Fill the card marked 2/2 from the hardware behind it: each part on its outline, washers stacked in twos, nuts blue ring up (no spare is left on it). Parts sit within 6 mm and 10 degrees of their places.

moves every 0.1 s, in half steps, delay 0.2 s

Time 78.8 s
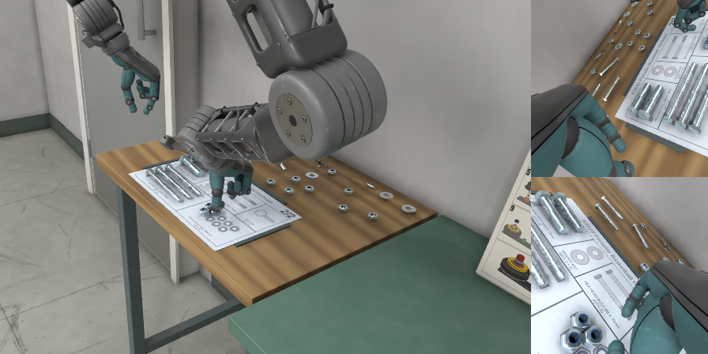C528 R496636485500600500553500585017t517524607i517569608m506544570r490541563e521548390 L434611544490600499401490493004t515467624i516439626m506456574r490460566e358504588

R586500508500536500500r500500501
R586500506500536500500r500500501
R584500506500534500500
R586498508500534498500
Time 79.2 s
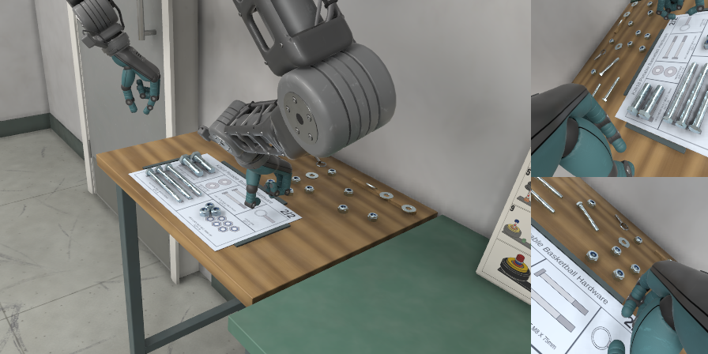C528 R512636487499600501572500569017t517524607i517569608m506544574r490540565e522548391 L434611544490600499401490493004t515467624i516439626m506456574r490460566e358504588

R586498508500536498500e510502520
R584498508500536500500e512502522
R582498506500534500500e510504522
R568500505500528500500
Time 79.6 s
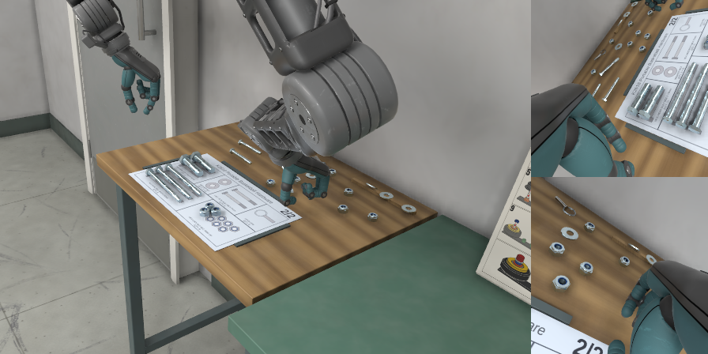C528 R531636488500600501588500548017t517524607i517569608m506544574r490540566e524548395 L434611544490600499401490493004t515467624i516439626m506456574r490460566e358504588

R552500505500522500500
R528500503498512500500
hold
R500500498500500498500
